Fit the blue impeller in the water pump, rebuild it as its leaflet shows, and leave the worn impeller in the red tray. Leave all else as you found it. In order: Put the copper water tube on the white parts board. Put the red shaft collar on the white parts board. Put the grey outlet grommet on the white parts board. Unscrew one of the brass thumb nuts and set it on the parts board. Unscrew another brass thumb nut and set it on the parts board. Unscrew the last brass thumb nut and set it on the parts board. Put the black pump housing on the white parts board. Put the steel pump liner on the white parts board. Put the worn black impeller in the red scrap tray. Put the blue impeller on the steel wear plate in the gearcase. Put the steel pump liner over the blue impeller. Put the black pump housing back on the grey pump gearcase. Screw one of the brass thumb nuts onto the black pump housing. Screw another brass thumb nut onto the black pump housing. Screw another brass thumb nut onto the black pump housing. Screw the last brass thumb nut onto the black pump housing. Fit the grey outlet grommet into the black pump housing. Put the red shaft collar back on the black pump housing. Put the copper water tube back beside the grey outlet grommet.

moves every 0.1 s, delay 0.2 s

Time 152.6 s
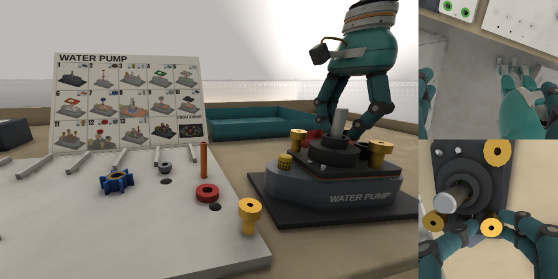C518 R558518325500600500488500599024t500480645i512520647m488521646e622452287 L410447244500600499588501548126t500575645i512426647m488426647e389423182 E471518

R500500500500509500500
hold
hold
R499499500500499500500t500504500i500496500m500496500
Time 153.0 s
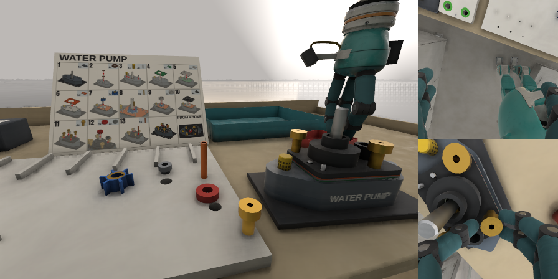C518 R558518325500600500529500596023t500480645i512521647m488519646e622452287 L410447244500600499588501548126t500575645i512426647m488426647e389423181 E471518

R499499500500498500500i500495500m500499500
R500500500500497500500t500502499i500498499m500498499
R500500499500495500500t500506498i500494498m500494498
R500499499500484500500t500512495i500490496m500490496
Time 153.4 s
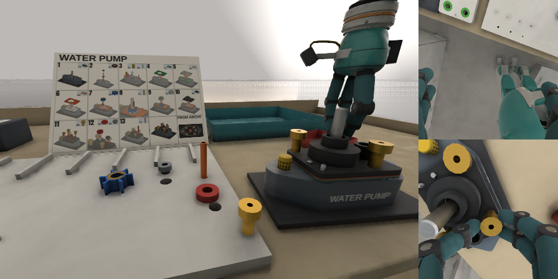C518 R557518325500600500527500596020t500482645i512520647m488519647e622452287 L410447244500600499588501548126t500575645i512426647m488426647e389423181 E471518

R500498500500472500500t500514494i500487495m500488496
R500497500500462500500i500487495
R500496500500456500500t500514494i500485495m500487496
R500496500499453500500
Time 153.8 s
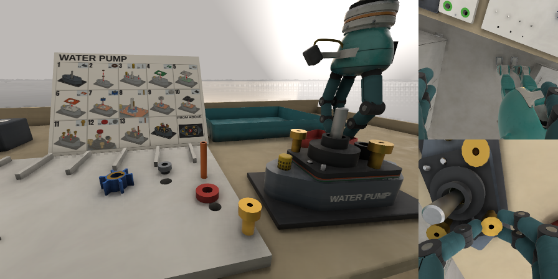C518 R558518325500600500497500600016t500485644i512519646m488517646e622452287 L410447244500600499588501548126t500575645i512426647m488426647e389423181 E471518

R500497500499453501500i500487496
R500497499499454501500
R500497499500453500500
R499497499500453500500
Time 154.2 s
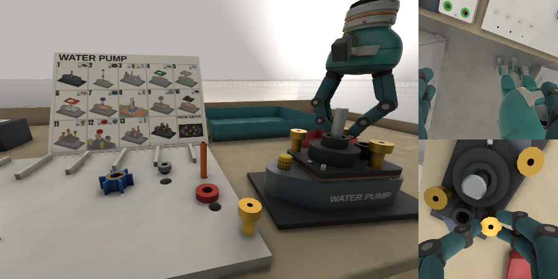C518 R558517325500600500433500574015t500485645i512517646m488516646e622452287 L410447244500600499588501548126t500575645i512426647m488426647e389423181 E471518

R499497499499454500500
R499497499499454500500
R499497499499457501500
R499497499500473500500
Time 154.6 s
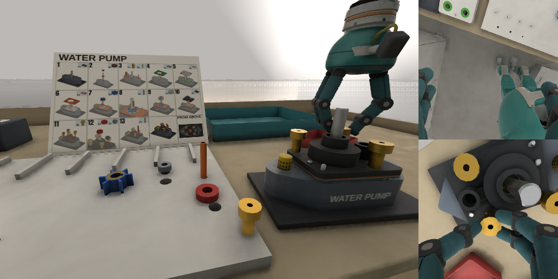C518 R558517325500600500401500512015t500484645i512516646m488516646e622452287 L410447244500600499588501548126t500575645i512426647m488426647e389423181 E471518

R499497498500490500500i500490496
hold
hold
R499499498500501500500t500511496i500493498m500492497
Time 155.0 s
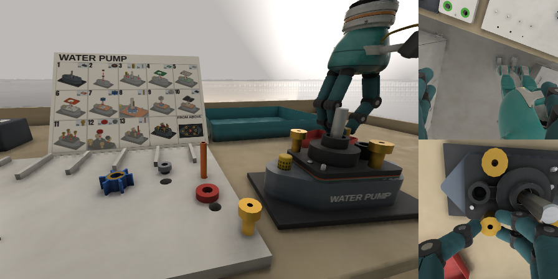C518 R558517326500600500402500479015t500484645i512516646m488516646e622453287 L410447244500600499588501548126t500575645i512426647m488426647e389423181 E471518

R499501498500505500500t500504499i500498499m500497499
R499501498500517500500t500499500i500501500m500501500
R500501497500531500500t500498500i500502500m500502500
R500501498500541500500t500498499i500503500m500503500
R500500498500546499500i500503500
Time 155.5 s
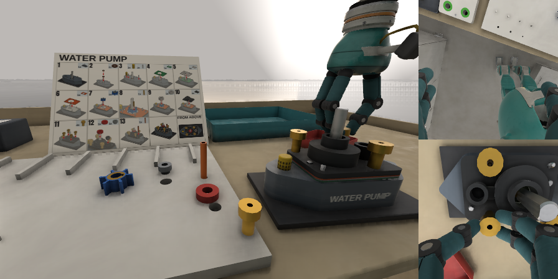C518 R558517326500600500400500490017t500482646i512517646m488516647e622453287 L410447244500600499588501548126t500575645i512426647m488426647e389423181 E471518

R500500499500547499500i500501500
R500500500500546500500
R500500500501546500500
R500500499501547500500
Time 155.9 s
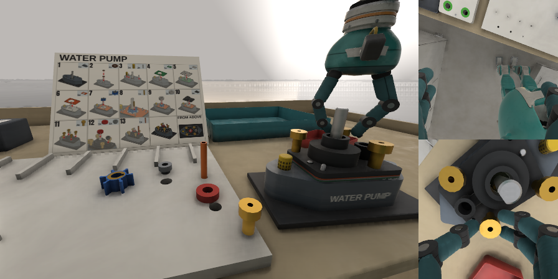C518 R558518325500600500420500561023t500480645i512520646m488520647e622453287 L410448244500600499588501548126t500575645i512426647m488426647e389423182 E471518

R499500499500547500500
R499500499500547500500e499497500
R499500500500547499500
R499499500501543499500
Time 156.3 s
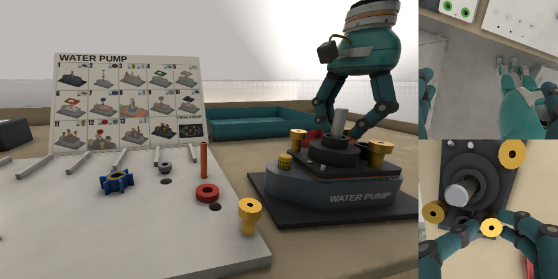C518 R558518325500600500471500596023t500480645i512519646m488521647e622453287 L410447244500600499588501548126t500575645i512426647m488426647e389423182 E471518

R500500500501527500500
Rm500498499
hold
hold
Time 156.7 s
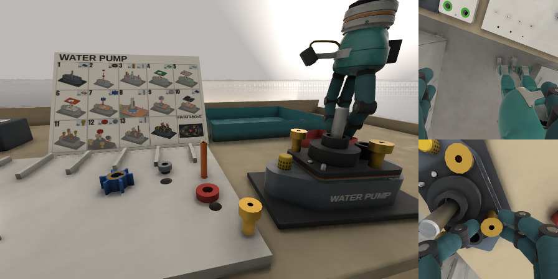C518 R557518325500600500529500596023t500480645i512520646m488521647e622452287 L410447244500600499588501548126t500575645i512426647m488426647e389423182 E471518

R500499500500499500500t500502501i500501500m500499500
R500499500499498500500t500503501m500501500
R500499500500497500500t500501501i500500501m500501500
R500500500500495500500t500502499i500496499m500497499
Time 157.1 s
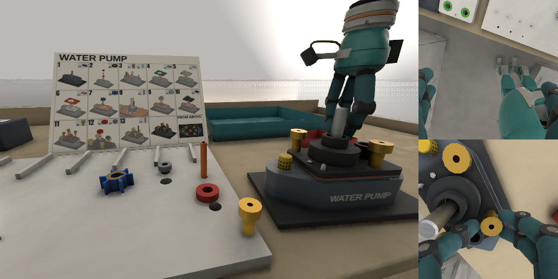C518 R558517325500600500529500596022t500481645i512520646m488520646e622452287 L410447244500600499588501548126t500575645i512426647m488426647e389423182 E471518

R500499500500484500500t500509496i500490497m500490497
R500498500500472500500t500514494i500487496m500487496
R500498500500462501500
R500497499499456501500t500514494i500487496m500488496
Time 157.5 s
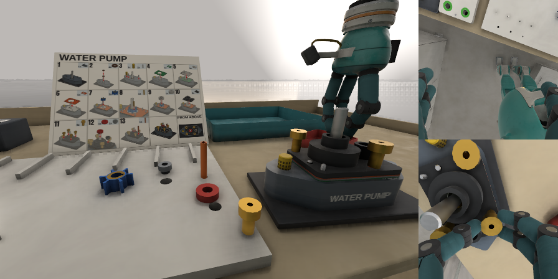C518 R558517325500600500511500599018t500484645i512519646m488518646e622452287 L410447244500600499588501548126t500575645i512426647m488426647e389423182 E471518

R500497499499454500500m500488496
R500497500500453500500i500487495
R500497500500453501500
R499497500500453501500
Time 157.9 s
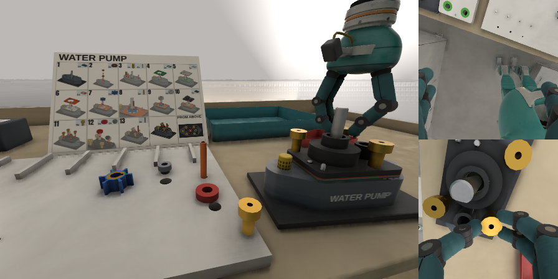C518 R558517325500600500447500585017t500484645i512518647m488518646e622452287 L410447244500600499588501548126t500575645i512426647m488426647e389423181 E471518

R499498500500453500500
R499498499499454500500
R499497499499453500500
R499498499500456500500
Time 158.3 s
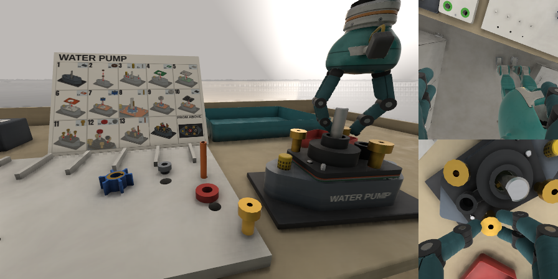C518 R558517325500600500405500530016t500484645i512517646m488517646e622452286 L410447244500600499588501548126t500575645i512426647m488426647e389423181 E471518

R499498499500472500500
hold
hold
hold
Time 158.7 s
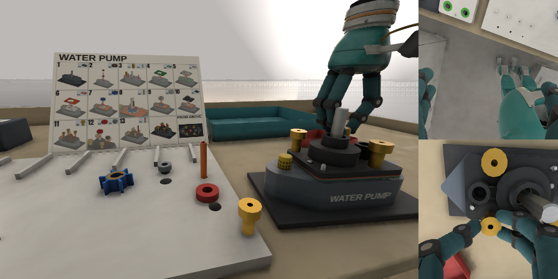C518 R558517326500600500402500479016t500484645i512517646m488517646e622452287 L410447244500600499588501548126t500575645i512426647m488426647e389423181 E471518

R499499498500501500500t500508497i500494498m500494498
R499501498500505500500t500499500i500499500m500499500
R499501498500517500500t500499500i500502500m500502500
R500501498500531500500t500499500i500503500m500502500
R500501498500540500500m500502500
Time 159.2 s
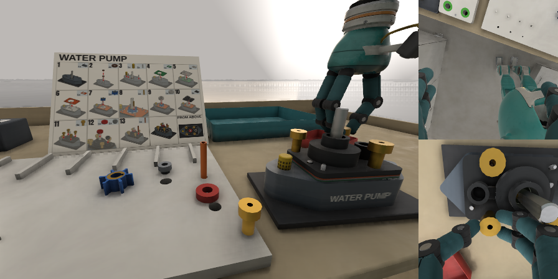C518 R558517326500600501401500485019t500481645i512517646m488517646e622453287 L410447244500600499588501548126t500575645i512426647m488426647e389423181 E471518

R500500499500545500500i500501500
R500500499500547500500
R500500499500547500500
R500500500500547499500
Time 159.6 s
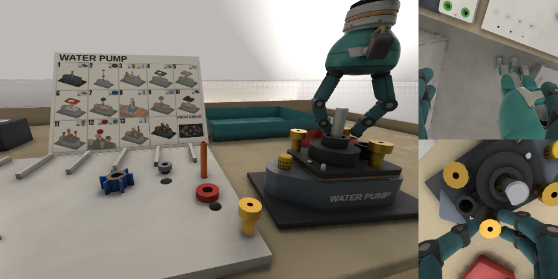C518 R558517325500600500415500553022t500481645i512520646m488520646e622452287 L410447244500600499588501548126t500575645i512426647m488426647e389423182 E471518

R500500500500546499500e500498500
R499500500501546500500m500498499
R499499500501547500500
R499500499500547500500m500499500
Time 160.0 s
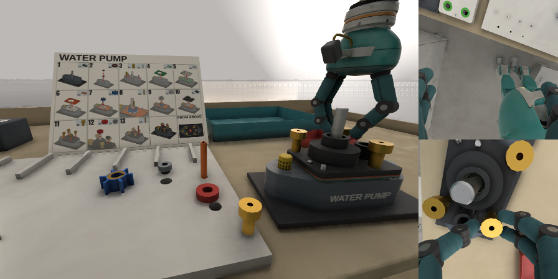C518 R558518325500600500462500593022t500481645i512520646m488521646e622452287 L410447244500600499588501548126t500575645i512426647m488426647e389423182 E471518

R499500499500543500500
R500500500500526500500
R500500500500510500500
hold
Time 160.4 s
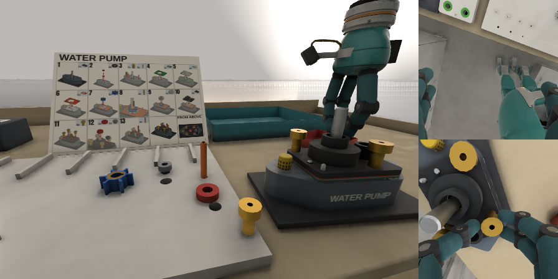C518 R557517325500600500526500597022t500481645i512520646m488520646e622452287 L410447244500600499588501548126t500575645i512426647m488426647e389423182 E471518

hold
R501500500500498499500t500503500i500501500m500496500
R501500500500497499500
R500500500500497500500m500496500
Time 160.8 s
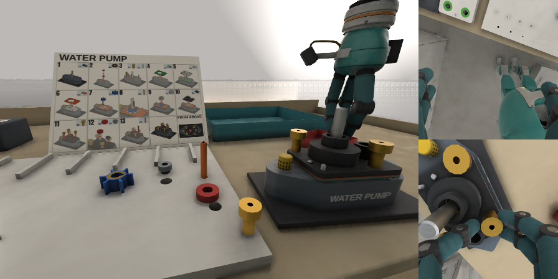C518 R557517325500600500530500596022t500481645i512520646m488520646e622452287 L410447244500600499588501548126t500575645i512426647m488426647e389423182 E471518

R500499500500495500500t500503499i500496499m500498499
R500499500500484500500t500508497i500492498m500494498
R500498500500472501500
R500497500500462501500t500508496i500493498m500493497
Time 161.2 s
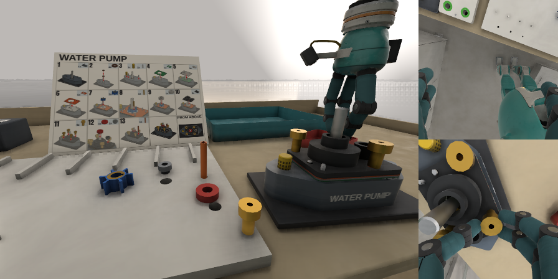C518 R558517325501600500521500598018t500484645i512520646m488518647e622452287 L410447244500600499588501548126t500575645i512426647m488426647e389423182 E471518

R500497500500456500500t500510496i500492498m500492497
R500497500500454500500t500511495i500491497m500490496
R500497500500454500500t500513494i500490497m500489496
R500497500499454501500
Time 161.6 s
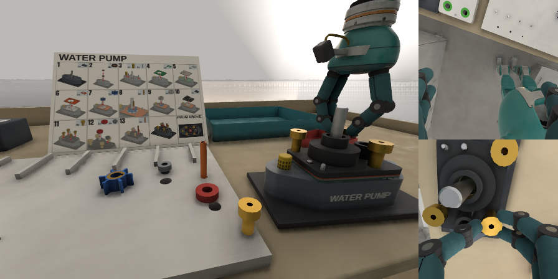C518 R558517325500600500462500593015t500485645i512518646m488517646e622452287 L410447244500600499588501548126t500575645i512426647m488426647e389423181 E471518

R500498500499453500500t500515494i500488497m500487496
R501500500500453500500t500514494i500488496
R500500501500453500500
R500500501499454500500
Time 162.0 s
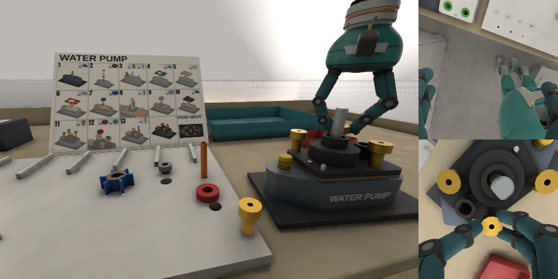C518 R558517325500600500407500538014t500486644i512518646m488517646e622452287 L410447244500600499588501548126t500575645i512426647m488426647e389423182 E471518

R500500501499457500500
R500500500500473500500
R500500500500490500500
Rt500512496i500490497m500489496
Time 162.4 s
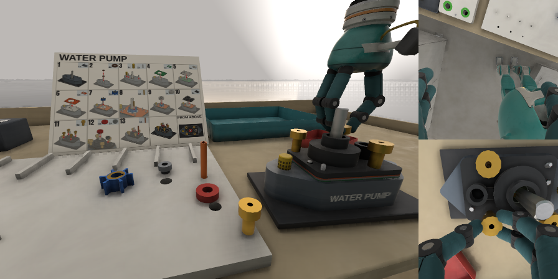C518 R558517325500600500402501481014t500486644i512517646m488517646e622453287 L410447244500600499588501548126t500575645i512426647m488426647e389423182 E471518

Rt500509497i500492498m500491497
hold
R500499500m500492497
R500497500i500493497
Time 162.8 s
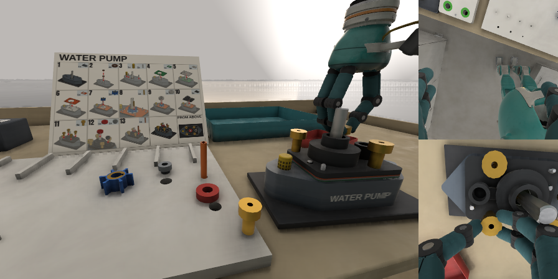C518 R558516325500600500402500479015t500485645i512518647m488517646e622453287 L410447244500600499588501548126t500575645i512426647m488426647e389423182 E471518

Rt500509496m500493497
Rt500508497i500494498
hold
Rt500509496i500493497m500492497
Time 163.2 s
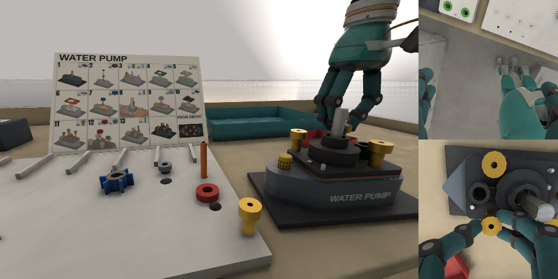C518 R558516325500600500402500479015t500485645i512518646m488517646e622453287 L410447244500600499588501548126t500575645i512426647m488426647e389423182 E471518

R500498500t500510496i500492497
R500488500
R500476500
R499466500
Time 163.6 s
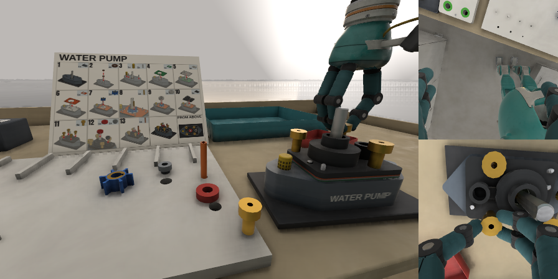C518 R558515325500600500402500479015t500485645i512518646m488517646e622452287 L410447244500600499588501548126t500575645i512426647m488426647e389423182 E471518

R496460498500501500500t500512495i500491497m500490497e497493501
R482463489500507500500t500513494i500490496m500489496
R468472479500514500500t500515494i500488496m500488496
R459486474500524500500e476507528
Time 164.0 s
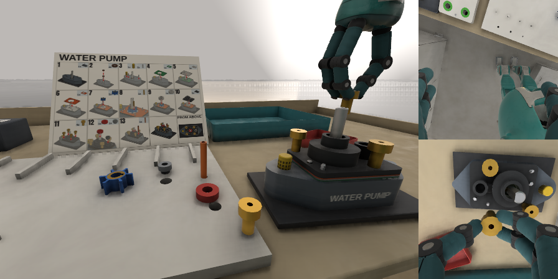C518 R555498323500600500401500483015t500485645i512517646m488517646e620450288 L410447244500600499588501548126t500575645i512426647m488426647e389423182 E471518

R456498472500534500500e473499526
R455506471500539500500m500487495e470498526
R456511471500541500500e467502527
R459515473500541500500
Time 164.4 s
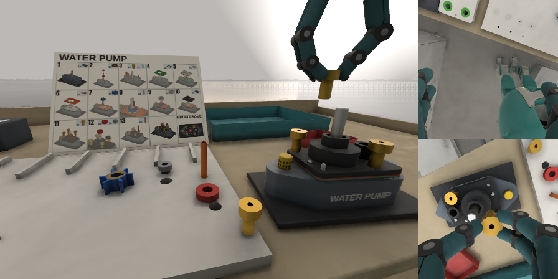C518 R536495311500600500404500529014t500486645i512518646m488517646e608452300 L410447244500600499588501548126t500575645i512426647m488426647e389423181 E471518

R459518474500542501500t500513494i500489496m500488496
R458522473500542501500
R458526472500541501500
R461533474500536500500
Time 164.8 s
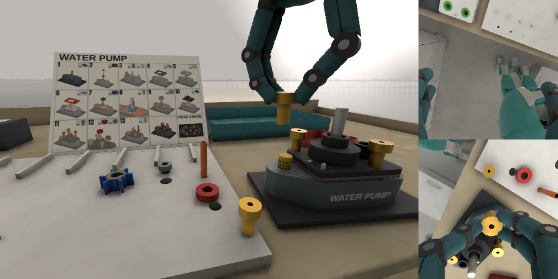C518 R519502300501600500434500575014t500486645i512518646m488517646e595454309 L410447244500600499588501548126t500575645i512426647m488426647e389423182 E471518

R465538476500528500500
R476540484500517501500
R488538492
R496529496
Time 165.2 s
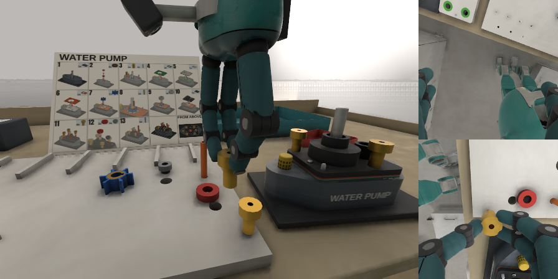C518 R502520289501600500478500597014t500486645i512518646m488517646e571464318 L410447244500600499588501548126t500575645i512426647m488426647e389423182 E471518

R499520499
R500511500
hold
hold
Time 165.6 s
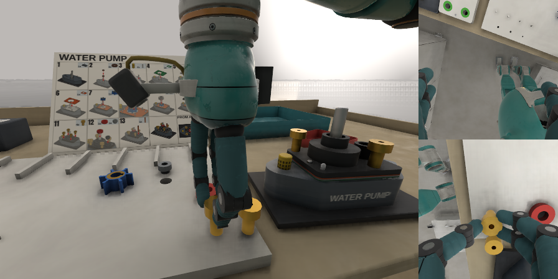C518 R501530288500600500478500598014t500486645i512518646m488517646e569470319 L410447244500600499588501548126t500575645i512426647m488426647e389423182 E471518

R500501501
R500503501
R500504501
R500503501
hold
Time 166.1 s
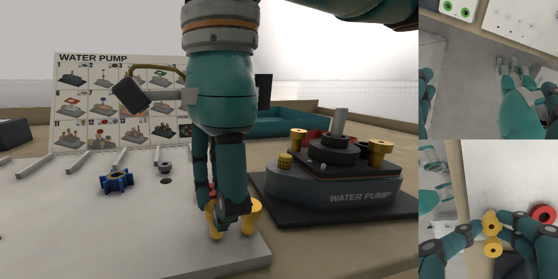C518 R501530288500600500478500598014t500486645i512518646m488517646e569471319 L410447244500600499588501548126t500575645i512426647m488426647e389423182 E471518

hold
hold
R500501499
hold
R500501500
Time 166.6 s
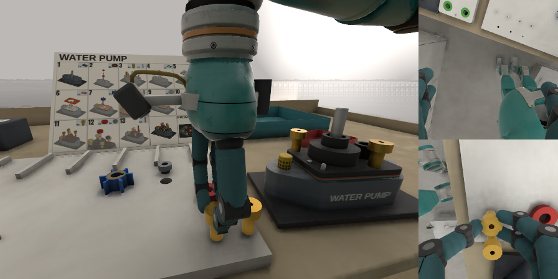C518 R501531289500600500478500598014t500486645i512518646m488517646e570471319 L410447244500600499588501548126t500575645i512426647m488426647e389423182 E471518

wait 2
Rt500510496i500492497m500491497
R500500500t500503499i500497499m500497499
Rt500499500i500501500m500501500
Rt500498500i500502500m500502500
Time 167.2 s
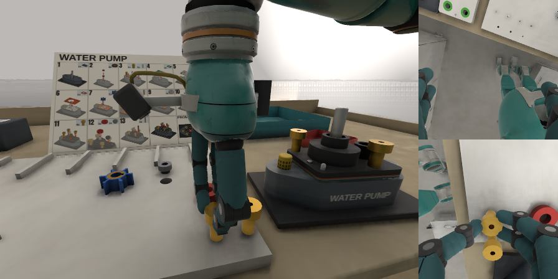C518 R501531289500600500478500598015t500485645i512518646m488517646e570471319 L410447244500600499588501548126t500575645i512426647m488426647e389423182 E471518

Rt500497500i500503500m500503500
Rt500496500i500504500m500504500
Rt500494500i500505500m500505500
Ri500503500m500503500
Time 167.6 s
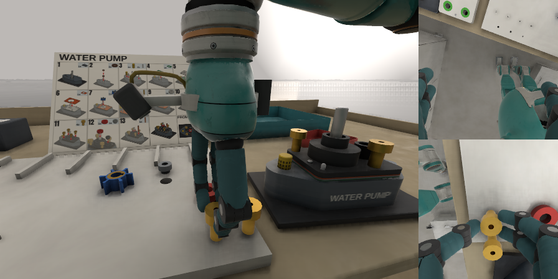C518 R501531289500600500478500598021t500482645i512520646m488520647e570471319 L410447244500600499588501548126t500575645i512426647m488426647e389423182 E471518

R500498500i500500501
R500489500t500498500
R502479502i500499500
R512473511500495500500
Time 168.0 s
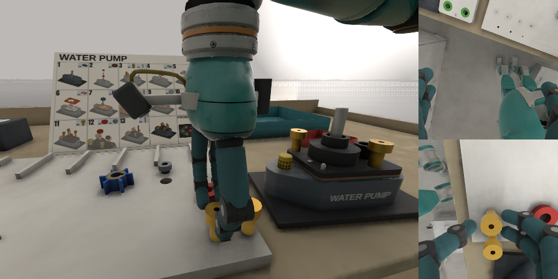C518 R501530288500600500478500598029t500477645i512523647m488523647e570471319 L410447244500600499588501548126t500575645i512426647m488426647e389423182 E471518

R523472522500488500500
R531475529500478500500
R535478533500467500500e546482484
R535482533500462500500e543483481
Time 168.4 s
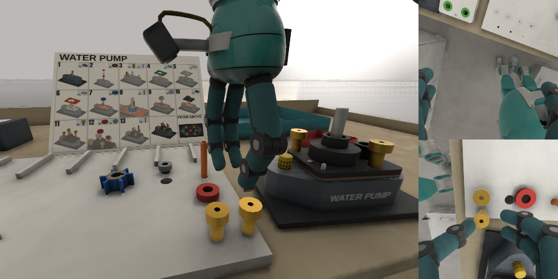C518 R510517297500600500460500592030t500476645i512523646m488523647e583463316 L410447244500600499588500548126t500575645i512426647m488426647e389423182 E471518

R534485532500461500500e538489481
R533487531500461499500e532493482
R533490531500462499500e528493482
R531492529500467500500
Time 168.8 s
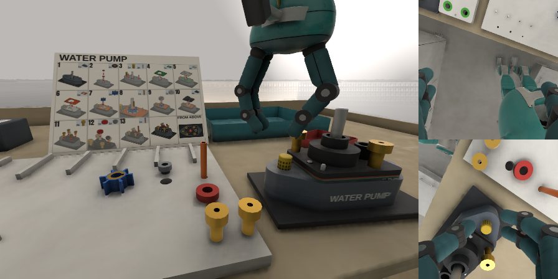C518 R523511310499600500421500561030t500476645i512523646m488523647e597458309 L410447244500600499588500548126t500575645i512426647m488426647e389423182 E471518

R527498525500473500500
R519502518500483500500
R511506511500493499500
R505505505
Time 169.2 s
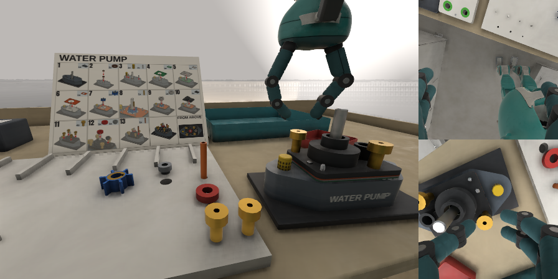C518 R536509321499600500402499520030t500476645i512523646m488523647e608455302 L410448244500600499588501548126t500575645i512426647m488426647e389423181 E471518

hold
R500500500
hold
R500501500
R500506500500499500500
R500511500
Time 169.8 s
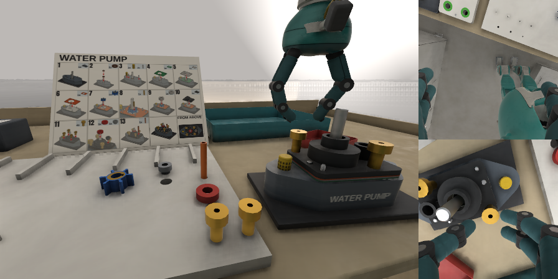C518 R538510323500600500401500517030t500476645i512523646m488523647e609456300 L410447244500600499588501548126t500575645i512426647m488426647e389423181 E471518

R500512500
R500511500
R500510500
R500509500
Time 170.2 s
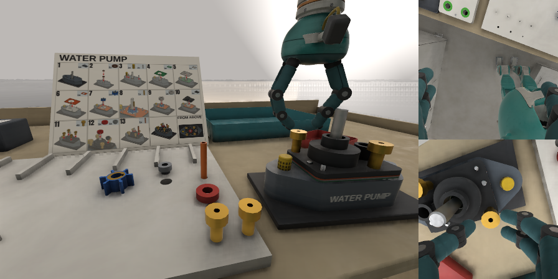C518 R538514324500600500401500516030t500476645i512523646m488523647e610457301 L410448244500600499588501548126t500575645i512426647m488426647e389423181 E471518

R500506500
hold
hold
hold
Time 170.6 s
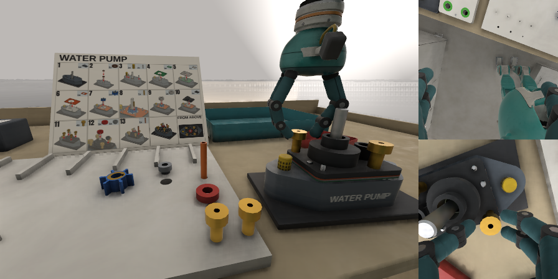C518 R538518324500600500401500516030t500476645i512523646m488523647e610458301 L410448244500600499588501548126t500575645i512426647m488426647e389423181 E471518

Rt500504500i500495500m500495500
R500500501500498500500
R500500501500497500500t500504500m500495500
R500500500500495500500t500504500i500496500m500495500
R500500500500484500500t500504500
